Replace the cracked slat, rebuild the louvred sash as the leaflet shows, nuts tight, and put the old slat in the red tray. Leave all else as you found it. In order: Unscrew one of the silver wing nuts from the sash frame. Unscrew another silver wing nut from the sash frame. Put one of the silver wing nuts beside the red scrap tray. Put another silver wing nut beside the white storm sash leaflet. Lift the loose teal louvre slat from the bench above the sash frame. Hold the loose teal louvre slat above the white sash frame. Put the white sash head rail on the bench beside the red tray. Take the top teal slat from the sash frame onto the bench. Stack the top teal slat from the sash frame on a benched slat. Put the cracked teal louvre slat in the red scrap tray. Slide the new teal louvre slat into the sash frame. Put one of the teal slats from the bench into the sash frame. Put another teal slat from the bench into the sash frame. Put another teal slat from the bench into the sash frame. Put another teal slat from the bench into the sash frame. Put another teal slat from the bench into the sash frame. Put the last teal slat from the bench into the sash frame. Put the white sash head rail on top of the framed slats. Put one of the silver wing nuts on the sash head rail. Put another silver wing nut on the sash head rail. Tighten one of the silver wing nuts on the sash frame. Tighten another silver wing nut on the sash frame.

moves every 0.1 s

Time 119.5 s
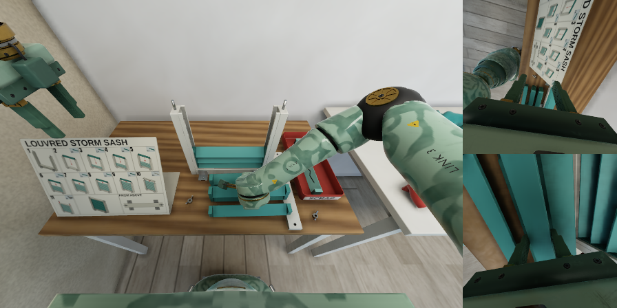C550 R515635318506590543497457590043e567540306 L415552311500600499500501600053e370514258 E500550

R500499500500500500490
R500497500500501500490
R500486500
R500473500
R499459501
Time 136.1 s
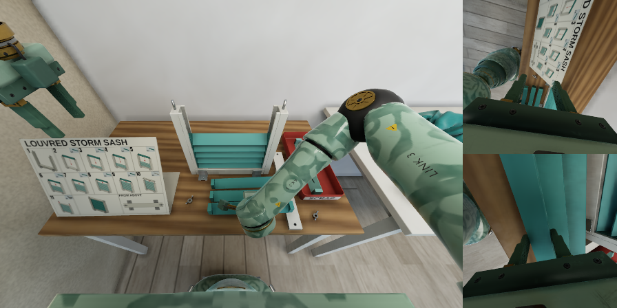C550 R516636304505590543497457590042e560541307 L415552311500600499500501600053e370514258 E500550

R496450506
R493447512500500500500
R489449517
R488449520500500501500
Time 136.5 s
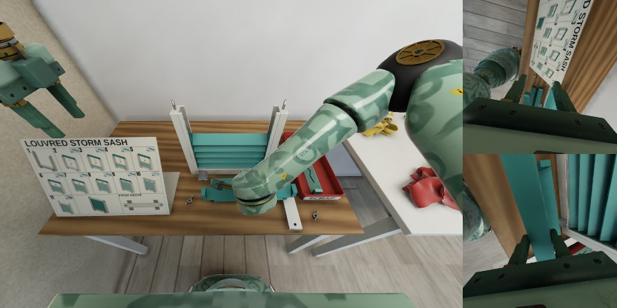C550 R512614309505590543497457590042e564524306 L415552311500600499500501600053e370514258 E500550

R488450521
R487449521500500501500
R487450521500500501500
R487450521
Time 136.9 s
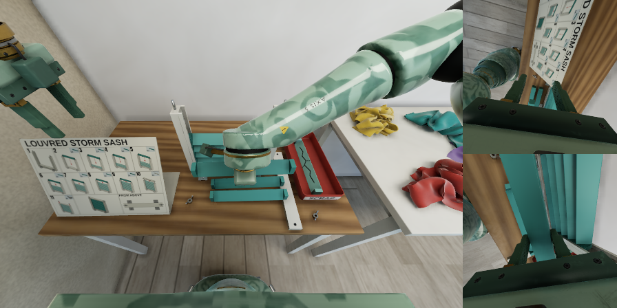C550 R507593318503590542498458591042e568510302 L415552311500600499500501600053e370514258 E500550

R487450521501500501500
R488450521
R488450521500500502500
R488450523
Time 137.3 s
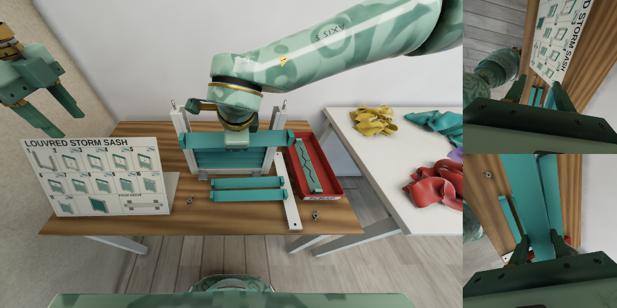C550 R501571327501591542499458591042e569500297 L415552311500600499500501600053e370514258 E500550

R489453526
R490460533501501501500
R492470541
R496485544501500501500
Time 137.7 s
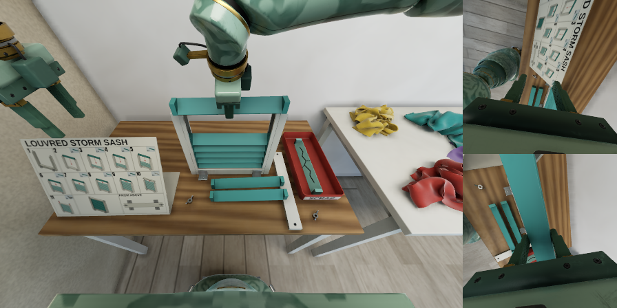C550 R498556342501591542500458591042e565496295 L415552311500600499500501600053e370514258 E500550

R499499541
R500511528501500501500
R500517514
R500513504
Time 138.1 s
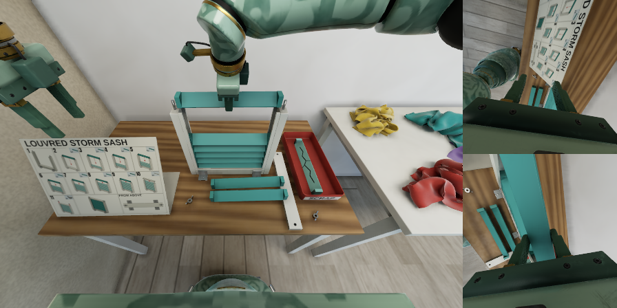C550 R497561353500590543500457590042e562501298 L415552311500600499500501600053e370514258 E500550

hold
hold
hold
R500501499
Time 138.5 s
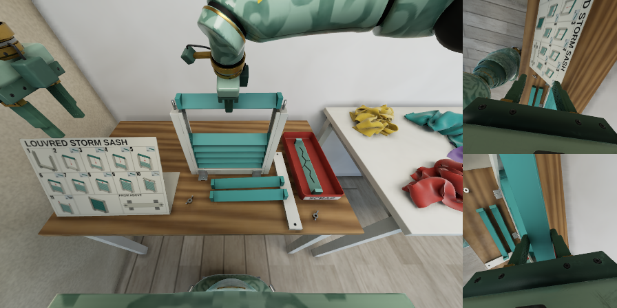C550 R497561353500590543500457590042e562502298 L415552311500600499500501600053e370514258 E500550

R500503499501500501500
R500505499
R501506499501501500500
R501506499
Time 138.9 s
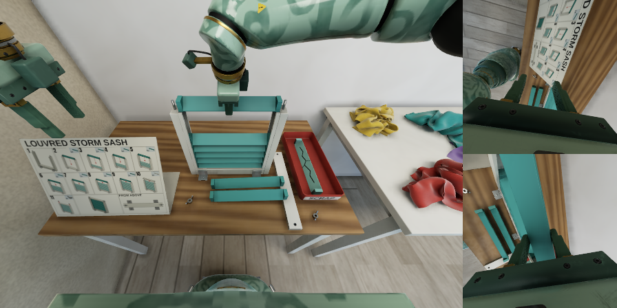C550 R498564353500590544501456590042e563503299 L415552311500600499500501600053e370514258 E500550

R500505499
R500503499
hold
hold
hold
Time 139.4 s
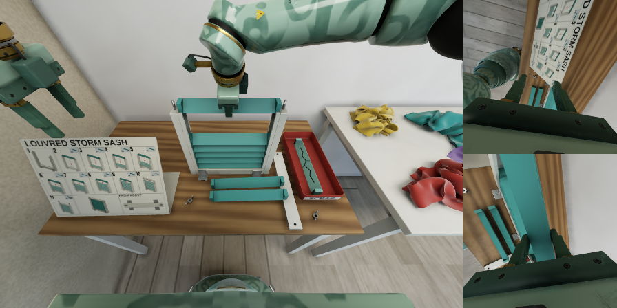C550 R497565353500590544501456590042e562503299 L415552311500600499500501600053e370514258 E500550

R500512500
R500527500499500500500
R501540500498500500500
R500545499498500500500
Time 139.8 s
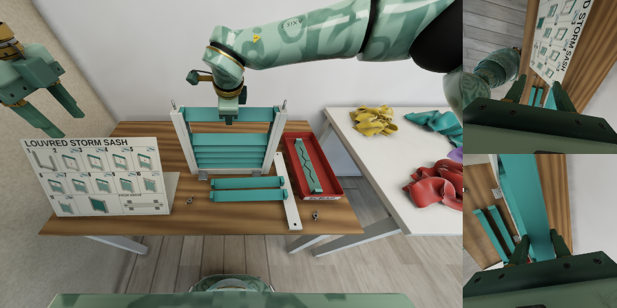C550 R497575353500590543501457590042e562509301 L415552311500600499500501600053e370514258 E500550

R500539499
R500528499499500500500
R500518499
R501514499500500500511
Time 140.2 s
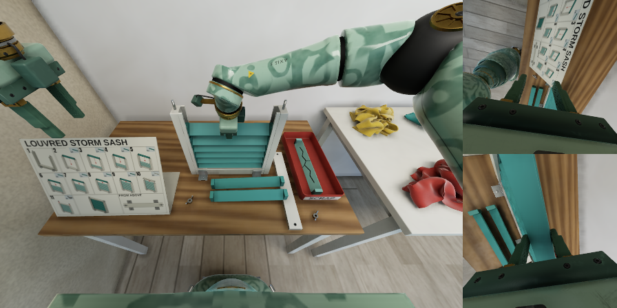C550 R497589353500591541501459591042e561516304 L415552311500600499500501600053e370514258 E500550

R501508499
hold
hold
R500499500
hold
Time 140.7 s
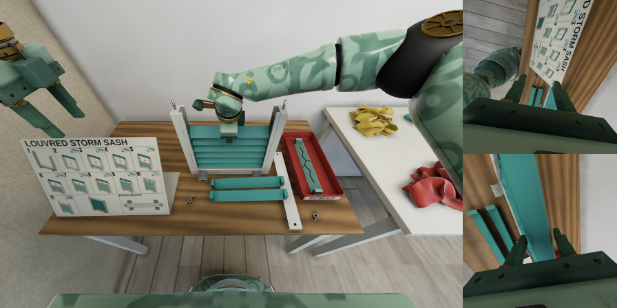C550 R498591353500591542501458591053e561517304 L415552311500600499500501600053e370514258 E500550

hold
R500487494
R500475485
R501474470
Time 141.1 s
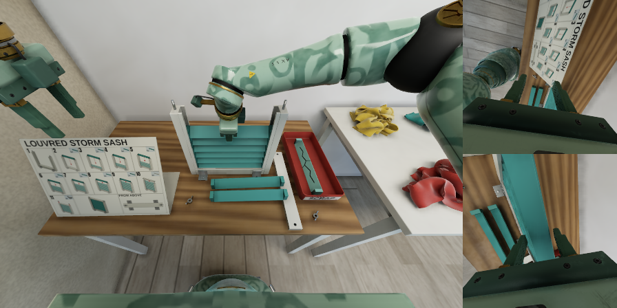C550 R497586350500591542501458591053e562514303 L415552311500600499500501600053e370514258 E500550

R503486458500500499500
R508509458500500498500
R513531464500500498500
R517545471500500498500
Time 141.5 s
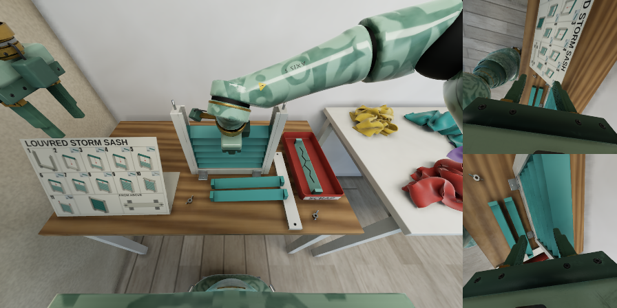C550 R500589334501591542500458591053e565511302 L415552311500600499500501600053e370514258 E500550

R518549476500500498500
R519550478
R519550479500500499500
R519550479500500498500
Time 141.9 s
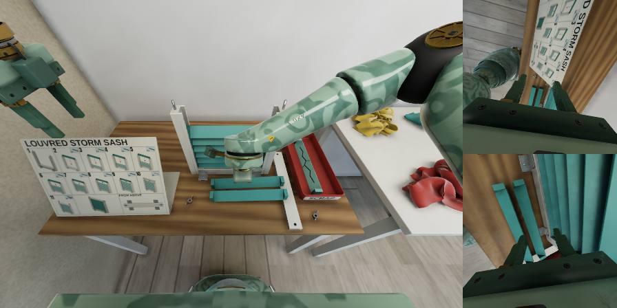C550 R508610325503590543499457590053e567521305 L415552311500600499500501600053e370514258 E500550

R518549480
R515545482e495528503
R512542484500500499500e494527502
R507534488
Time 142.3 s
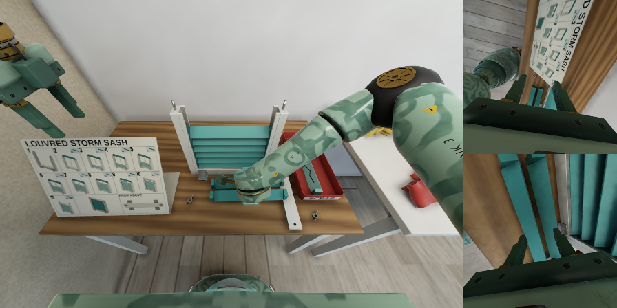C550 R514630317505590543498457590053e565534306 L415552312500600499500501600053e370514258 E500550

R503527492
R501515496
hold
hold
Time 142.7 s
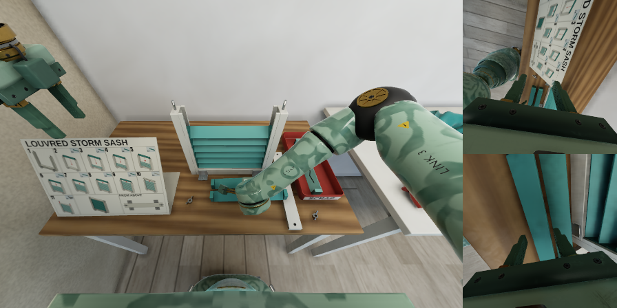C550 R516638315506590543498457590053e564540307 L415552312500600499500501600053e370514258 E500550

hold
R500506503
R501512506
R501515507
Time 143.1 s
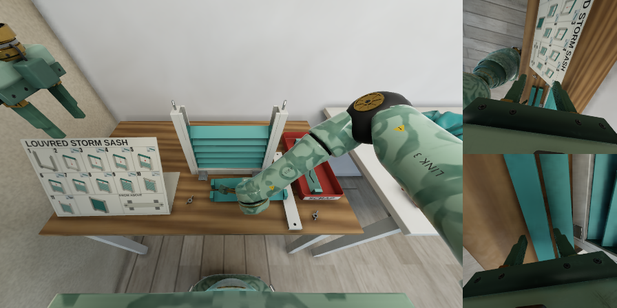C550 R516641317506590543498457590053e564542306 L415552312500600499500501600053e370514258 E500550

R501513506
R501508504
R500502501
hold
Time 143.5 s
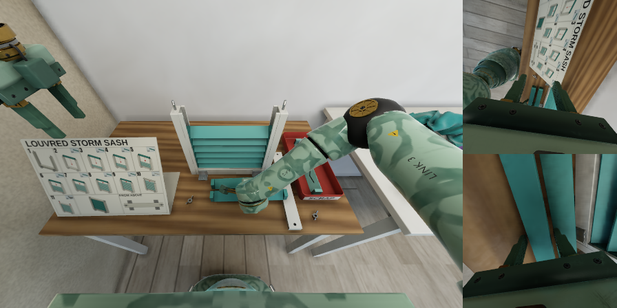C550 R516644319506590543498457590053e564545306 L415552312500600499500501600053e370514258 E500550

R500499499501500500460
R500499500501500500460
R500500500500500500460
R500499500500500500490
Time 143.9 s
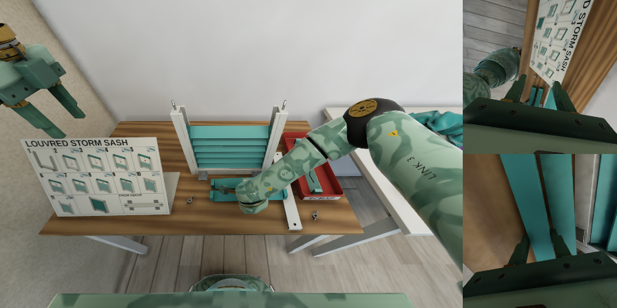C550 R516644319506590543498457590042e563545306 L415552312500600499500501600053e370514258 E500550

R501497499500500500490
R500487499500500500490
R500474500
R499460501
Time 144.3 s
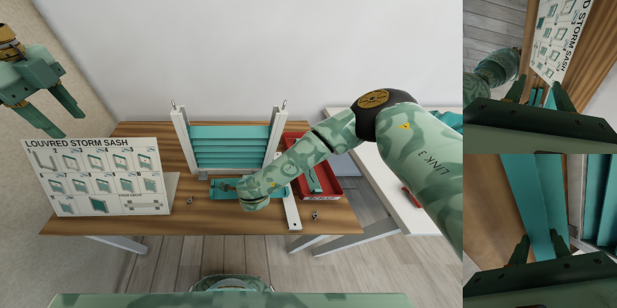C550 R516637319506590543498457590042e564541306 L415552312500600499500501600053e370514258 E500550

R498451503
R497447507
R495448510500500501500
R494448511
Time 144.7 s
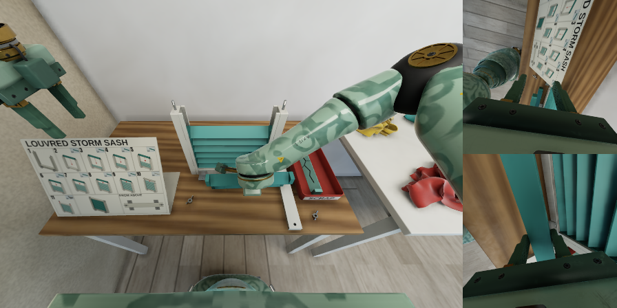C550 R514615322505590543498457590042e569525305 L415552312500600499500501600053e370514258 E500550

R493448512500500501500
R493448512
R493448512500500501500e506466488
R494448512
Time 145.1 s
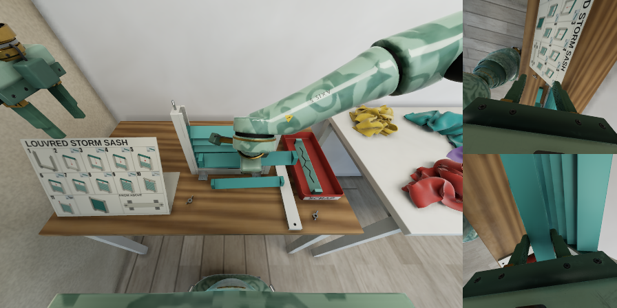C550 R511593327503590543499457590042e572510301 L415552312500600499500501600053e370514258 E500550

R494448512500500501500
R494448512500500501500
R493449513500500501500
R492449515500500501500
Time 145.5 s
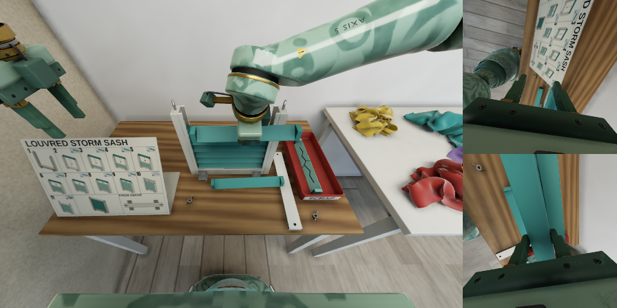C550 R509574331502590543499457590042e574499295 L415552312500600499500501600053e370514258 E500550

R490452518
R486461527500500501500
R481473535
R480489538501500501500
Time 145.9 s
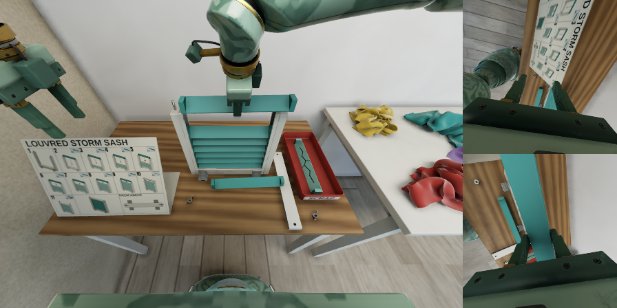C550 R502556344501591542500458591042e569495294 L415552312500600499500501600053e370514258 E500550

R482501535
R488512523501500501500
R495516510
R499512503
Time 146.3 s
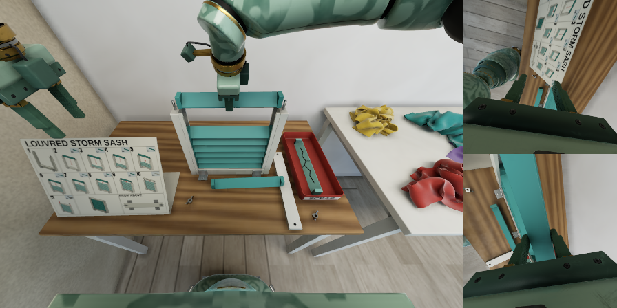C550 R498561353500591543500457591042e562500297 L415552312500600499500501600053e370514258 E500550

R500505500
hold
hold
R500501499501500500500
R500502499502500501500
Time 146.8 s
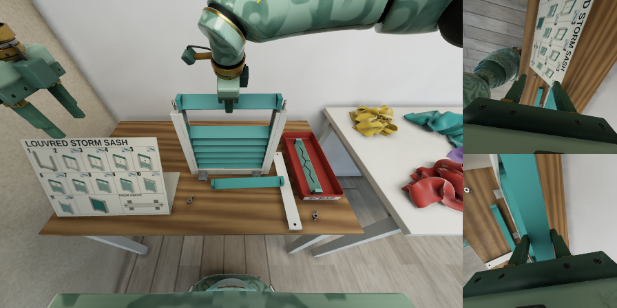C550 R497562353500590543500457590042e562500298 L415552312500600499500501600053e370514258 E500550

R500504499
R500505499501500500500
R500506499
R500506499
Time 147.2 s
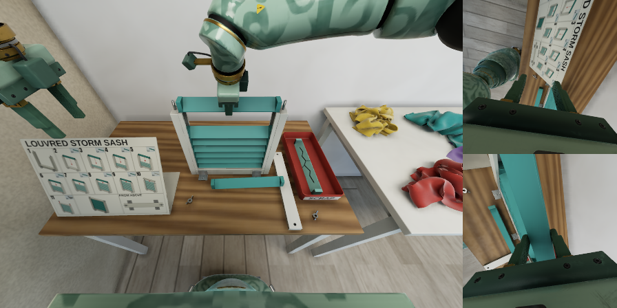C550 R497564353499589545500455589042e562501298 L415552312500600499500501600053e370514258 E500550

R500504499
hold
hold
hold
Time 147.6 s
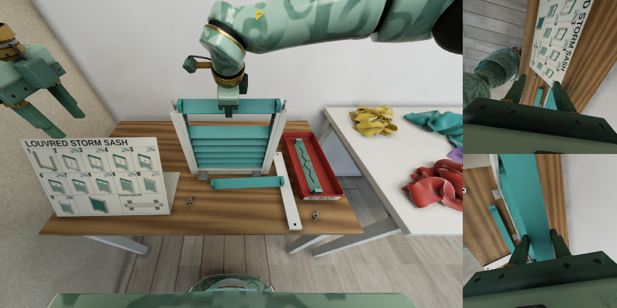C550 R497565353499589545500455589042e562502298 L415552312500600499500501600053e370514258 E500550

R501513499499500500500
R501528499498501500500
R500533500498501500500
R500527500498500500500
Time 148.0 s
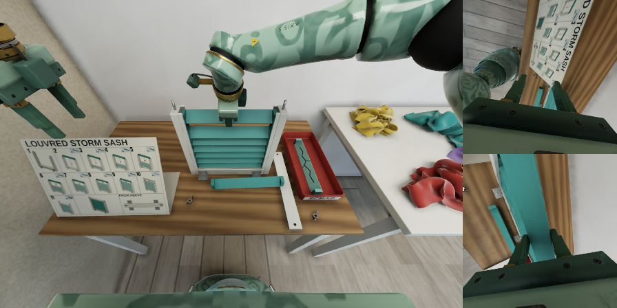C550 R497576353500591542501458591042e561507301 L415552312500600499500501600053e370514258 E500550

R501521499
R501516499500500500511
R500509499
hold
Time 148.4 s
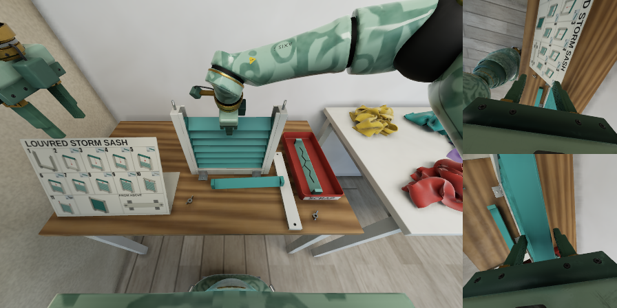C550 R497582353500591542501458591053e561511302 L415552312500600499500501600053e370514258 E500550

hold
hold
hold
R500488494
R501477486
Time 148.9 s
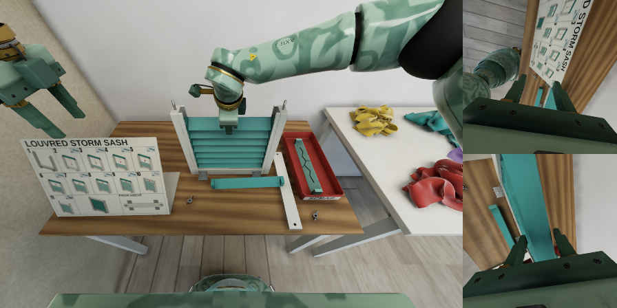C550 R497579351500591542501458591053e561510302 L415552311500600499500501600053e370514258 E500550

R506477472
R512488460500500499500
R517502454
R519516454500500499500
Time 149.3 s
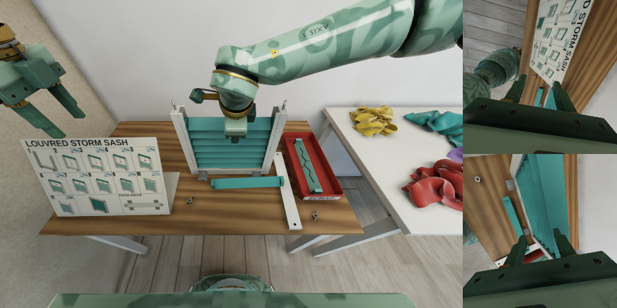C550 R502576335500590543500457590053e568502298 L415552312500600499500501600053e370514258 E500550

R518531463500500498500
R517543475
R514550489499500498500
R511553498
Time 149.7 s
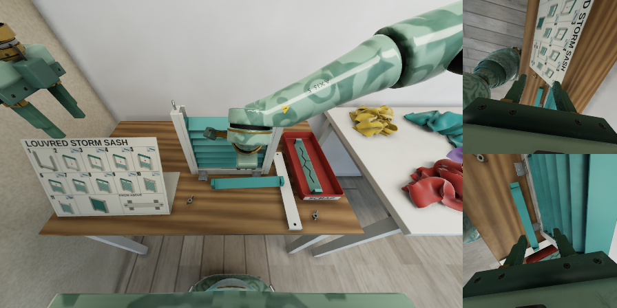C550 R509595326503591542499458591053e570508300 L415552312500600499500501600053e370514258 E500550

R510554503500500498500
R510554504
R510554505501500499500
R509553504
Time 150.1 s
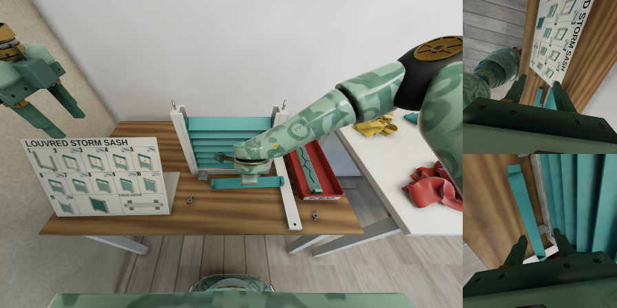C550 R513618328505590543498457590053e568523305 L415552312500600499500501600053e370514258 E500550

R508549503500500499500
R506543503
R503535502
R502526500
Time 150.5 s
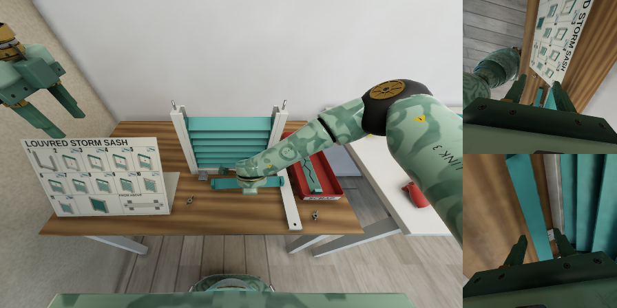C550 R515635330506590542498458591053e566537306 L415552312500600499500501600053e370514258 E500550

R501514500
R500504500
hold
hold
R501506503e496502500
